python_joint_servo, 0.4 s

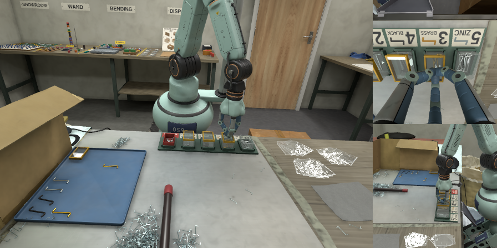R joints -35 9 135 -14 28 -13, 248 187 65, 0 -1 -100, 51 86 -1, 0, tips 0 -3 146, 5 4 146, -5 4 146. Torso joints 168. Base. Camera 1017 14 488, -89 1 -45, -1 100 4
arm.servo_j([-0.607, 0.164, 2.348, -0.241, 0.492, -0.227])
arm.gripper.move(0.000)
arm.move_thumb(0.000, -0.003, 0.146)
arm.move_index(0.005, 0.004, 0.146)
arm.move_middle(-0.005, 0.004, 0.146)
torso.move(0.168)
base.move(0.000, 0.000, 0.000)

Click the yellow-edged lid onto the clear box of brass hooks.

arm.servo_j([-0.611, 0.136, 2.345, -0.232, 0.524, -0.234])
arm.gripper.move(0.060)
arm.move_thumb(0.000, 0.033, 0.113)
arm.move_index(-0.036, -0.021, 0.095)
arm.move_middle(0.035, -0.021, 0.097)
